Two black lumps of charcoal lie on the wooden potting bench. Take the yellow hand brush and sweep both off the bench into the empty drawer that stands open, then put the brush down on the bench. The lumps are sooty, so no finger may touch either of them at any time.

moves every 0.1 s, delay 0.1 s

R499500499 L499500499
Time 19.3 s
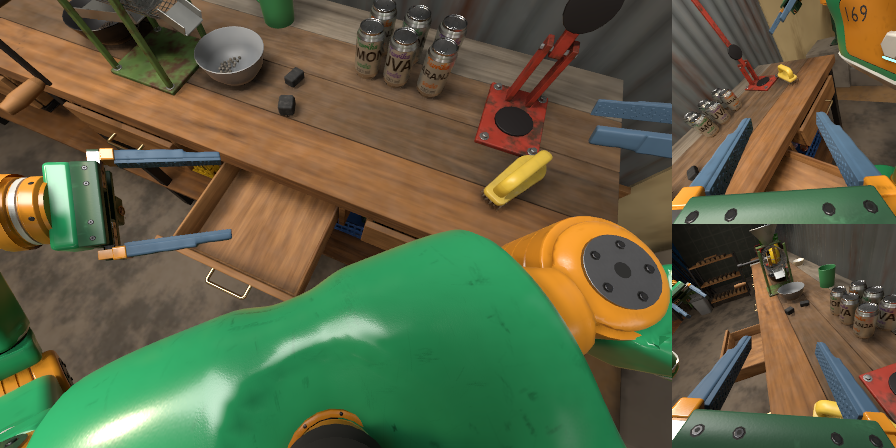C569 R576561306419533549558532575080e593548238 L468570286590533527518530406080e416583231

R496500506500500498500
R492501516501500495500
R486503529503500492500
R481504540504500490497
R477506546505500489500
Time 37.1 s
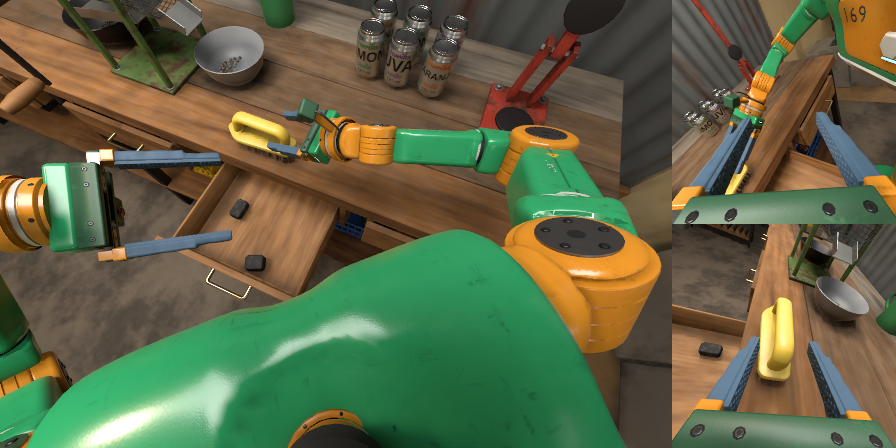C569 R472604340425545549542474587065e567571300 L468570285590533527518529406080e417583230

R506463496
R501462499500500500505
R499468500
R499477499500499501500
R499488499
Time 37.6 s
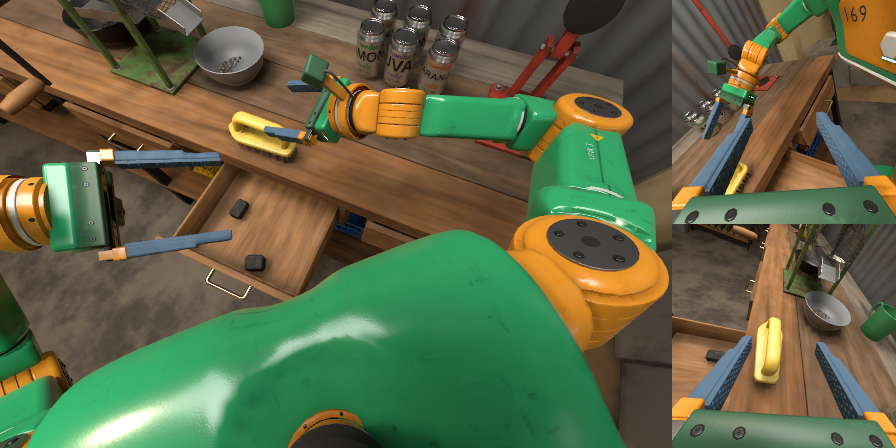C569 R475587338426545549542474587080e571561302 L468571286590533527518529406080e417583230

R500495499
hold
hold
hold
hold
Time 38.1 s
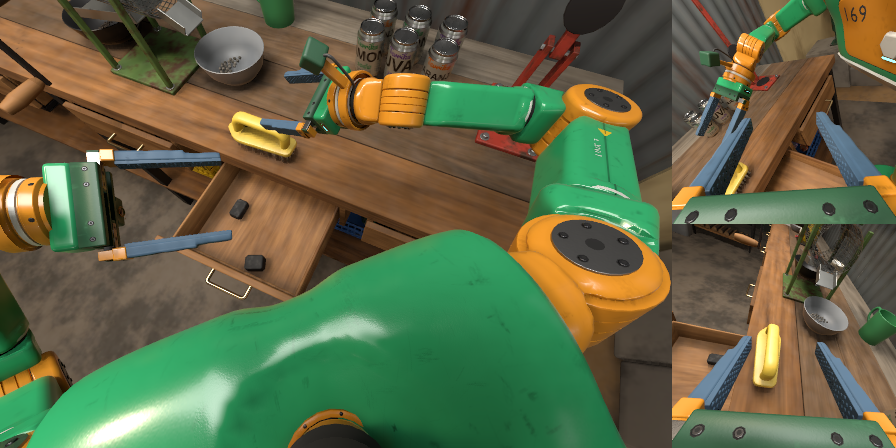C569 R475584338425545549541474587080e571560302 L468570285590533527518529406080e417583230

hold
hold
hold
hold
hold
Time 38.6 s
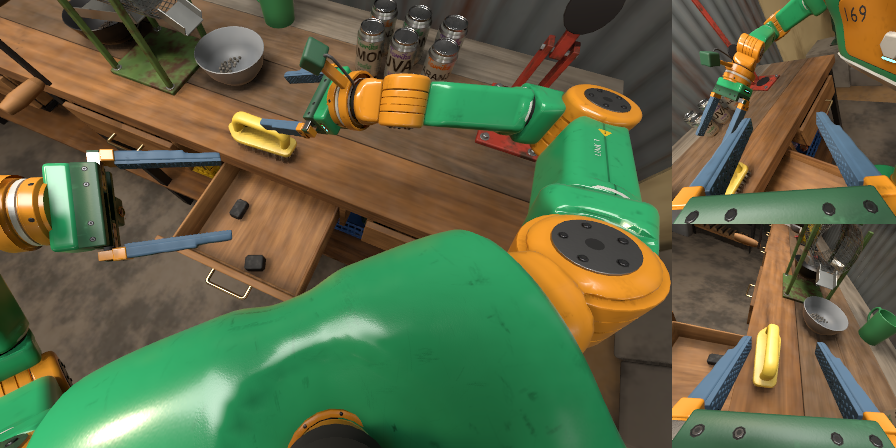C569 R475584338425545549541474587080e571560302 L468571285590533527518529406080e417583230

done
